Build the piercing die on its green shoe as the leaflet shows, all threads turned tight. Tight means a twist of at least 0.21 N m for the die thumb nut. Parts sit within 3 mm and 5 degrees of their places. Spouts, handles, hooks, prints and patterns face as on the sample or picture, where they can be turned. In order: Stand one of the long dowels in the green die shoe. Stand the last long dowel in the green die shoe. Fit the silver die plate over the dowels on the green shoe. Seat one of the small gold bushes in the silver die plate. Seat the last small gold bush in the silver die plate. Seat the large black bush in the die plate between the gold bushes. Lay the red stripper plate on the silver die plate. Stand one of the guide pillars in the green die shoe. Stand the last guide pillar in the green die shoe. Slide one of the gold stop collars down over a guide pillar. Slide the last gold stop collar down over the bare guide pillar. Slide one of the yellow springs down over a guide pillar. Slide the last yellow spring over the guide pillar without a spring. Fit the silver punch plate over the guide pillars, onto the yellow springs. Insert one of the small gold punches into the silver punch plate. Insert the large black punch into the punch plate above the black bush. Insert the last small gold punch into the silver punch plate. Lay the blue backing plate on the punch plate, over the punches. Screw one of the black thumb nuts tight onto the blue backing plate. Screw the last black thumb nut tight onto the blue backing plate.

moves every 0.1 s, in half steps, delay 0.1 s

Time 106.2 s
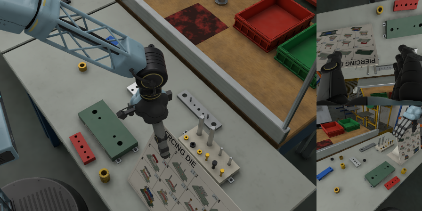C554 R494739405500600500457500590153t500408676i530590678m500590678r470590678e402603394

hold
B495500500
B482500500
B468500500
B461500500
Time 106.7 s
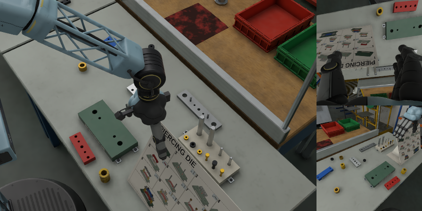C554 R491739404499600500457500590153t500408676i530590678m500590678r470590678e399603393

B467500500
B481500500
hold
hold
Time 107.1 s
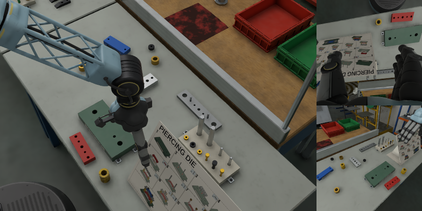C554 R480739398500600500457500590153t500408676i530590678m500590678r470590678e388603387

hold
hold
hold
hold
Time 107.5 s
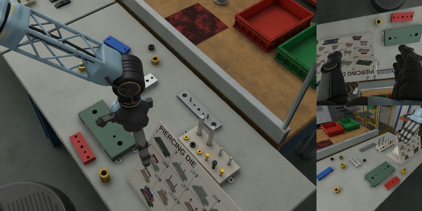C554 R481739399500600500457500590153t500408676i530590678m500590678r470590678e388603387

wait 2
Ri500502499r500502499
Ri500510495r500510495
Ri500520490r500520490
Ri500523487r500523487
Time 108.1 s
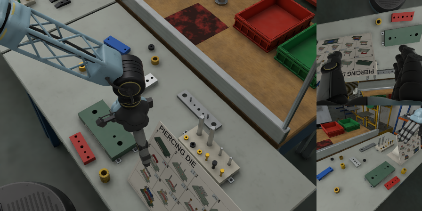C554 R481739399500600500457500590153t500408676i530593677m500590678r470593677e388603387

Ri500524484r500524484
hold
Ri500510492r500510492
hold
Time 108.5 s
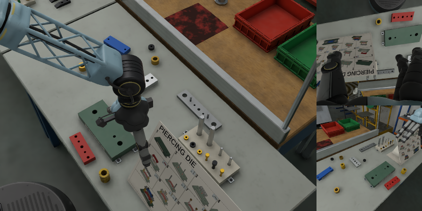C554 R481739399500600500457500590153t500407676i530621660m500590678r470621660e388603387

hold
R525500508500502500500t500503500m500497500
R553500514500504500500t500507500m500494500
R586504523500512500500t500509500m500491500
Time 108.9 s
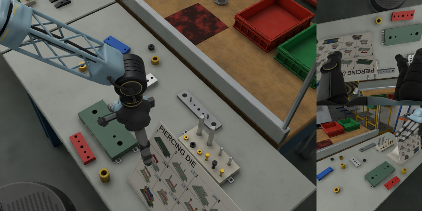C554 R484739399500600500458500591153t500409676i530625657m500588678r470625657e389603387

R604506529498520500500t500510500m500490500
R614504534498526498500t500510499m500490499
R615504536498526498500t500508499m500490499
R614504532498526498500t500507500m500490500
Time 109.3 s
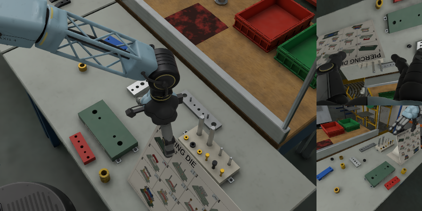C554 R504739405499600499471500596130t500422676i530625657m500575678r470625657e404611388

R614504532498526498500t500506500m500490500
R614510532498528498500t500507500m500489500
R614518534498528498500t500507500m500488500
R610534531498528498500t500508500m500488500
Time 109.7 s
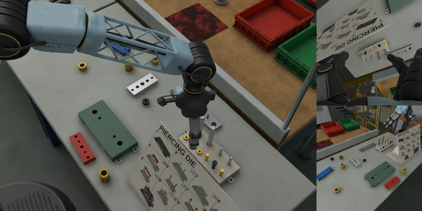C554 R527741411499600498489502599110t500429676i530625657m500562678r470625657e421624393

R604548529498526498500t500508499m500489500
R592566526498526498500t500509499m500489498
R582580523500526498500t500509500m500489493
R567596520500526498500t500509500m500489488
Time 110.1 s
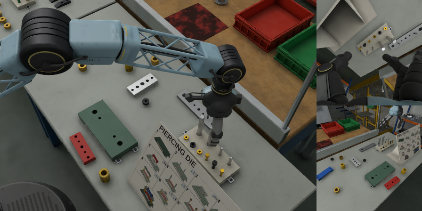C554 R547751417498600497508503600087t500438676i530625657m500548677r470625657e438643400

R555606515498526496500t500510500m500489485
R539612511498520496500t500509500m500490489
R527612508498512498500t500510496m500490494
R518606503500506498500t500510491m500490498
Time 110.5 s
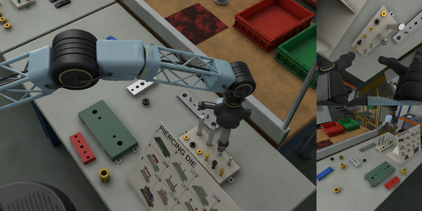C554 R557772420498600497524504597062t500448676i530625657m500533661r470625657e450663405

R510592501t500511486m500490499
R504566500t500510486m500495500
R500544500t500510490m500495500
R500524500t500509495
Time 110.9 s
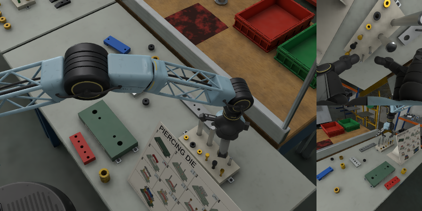C554 R560788421499600497525504597038t500463661i530625657m500524660r470625657e455675406

R500514498t500507499m500497500
R500504498t500506500
Rt500506501
Rt500506500
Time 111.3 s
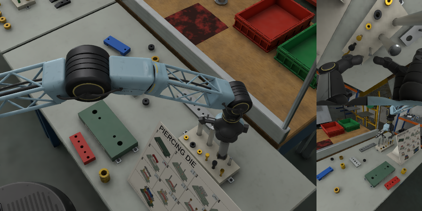C554 R560791420499600497525503597026t500471658i530625657m500520660r470625657e455676406

hold
Rt500500499m500498499
Rt500503498i500497502m500493497r500497502
Rt500502500i500499500m500500501r500499500
Rt500502499i500499500m500498499r500499500
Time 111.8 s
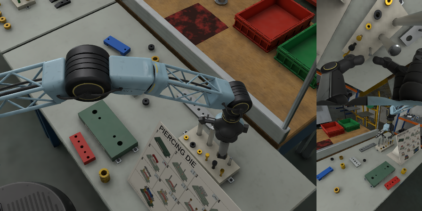C554 R560791420499600497525503597020t500476657i530624658m500518659r470624658e455676406

Rt500501501i500502498m500504502r500502498
R500502502
R500508504500498500500
R499514506m500501500
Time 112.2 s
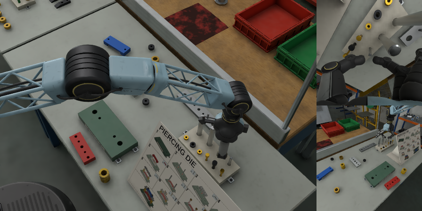C554 R560791421499600497525503597019t500477658i530624657m500520660r470624657e455676406

R500516504500498502500
R500514502
R500514500
R500510500t500504500m500496500
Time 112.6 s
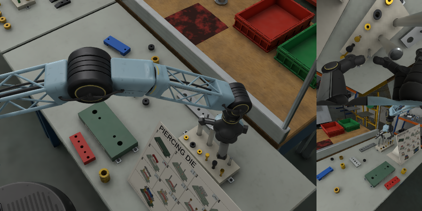C554 R560794421498600497524504597020t500477658i530624657m500520660r470624657e456679406

R498506500t500505500m500495500
R500502500t500505500m500495500
Rt500504500m500495500
Rt500503500m500495500
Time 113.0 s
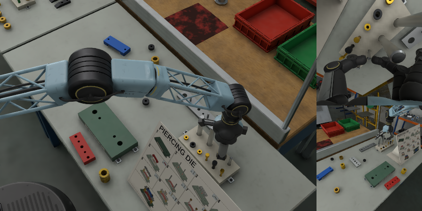C554 R559796421498600497524504597010t500482658i530624657m500515660r470624657e456679406

Rt500503500m500495500
Rt500504500m500495500
Rt500504500m500495500
Rt500500499m500499499
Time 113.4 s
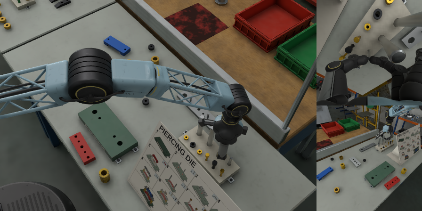C554 R560795421498600497524504597003t500485659i530624657m500511661r470624657e456680406

Rt500502498i500498502m500496497r500498502
Rt500503497i500496504m500493496r500496504
R500498500t500505497i500493506m500492496r500493506
R500484500i500492506r500492506
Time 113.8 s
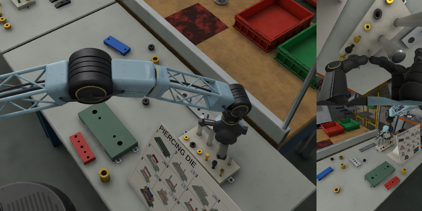C554 R560796421498600497524504597003t500484658i530622659m500510660r470622659e456680406

R500468500i500492506r500492506
R498454500i500492506r500492506
R496448502i500492505r500492505
R486432505i500492505r500492505
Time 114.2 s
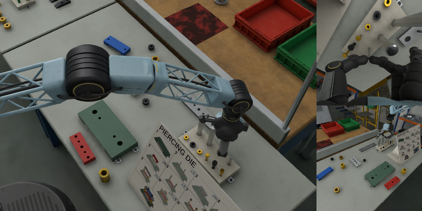C554 R559789421499600497524504597003t500484658i530612667m500510660r470612667e455676406

R467418511500502500500i500492505r500492505
R440420523500506500500i500492505r500492505
R415438531500510500500i500492504r500492504
R400466538500512502500i500492504r500492504
